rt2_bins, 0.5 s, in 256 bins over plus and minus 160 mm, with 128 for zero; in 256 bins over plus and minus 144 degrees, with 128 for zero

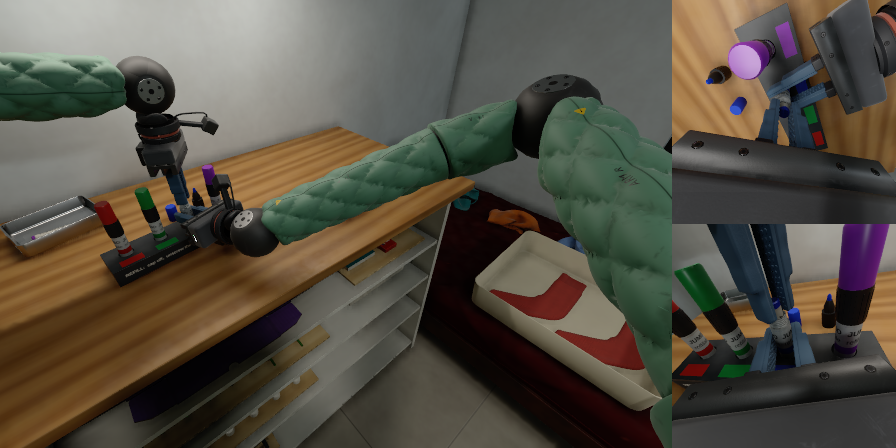R 700 311 57, 53 83 -17, 84 -54 0, 20. L 697 307 103, 0 0 -100, -98 -20 0, 13. Base. Camera 149 3 436, 80 -1 -59, -1 -100 0

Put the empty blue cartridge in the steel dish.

0 128 128 128 128 128 128 254 128 128 150 128 128 128 255 128 128 128
